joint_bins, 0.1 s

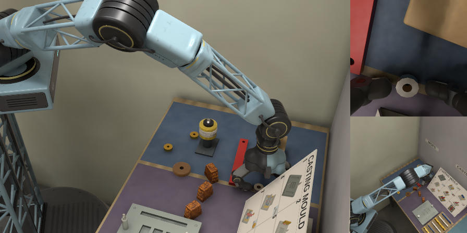R joints 43 64 29 80 -36 46 8, 761 -341 857, 0 1 -100, 98 -17 -1, 43, tips 0 -34 158, 30 125 157, 0 32 161, -30 124 157. Torso joints 608. Camera 404 -1133 1842, 10 76 -64, 99 -14 -1

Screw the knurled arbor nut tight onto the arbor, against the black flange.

128 128 128 128 128 128 128 57 128 130 128 128 128 128 128 125 128 128 128 128 128
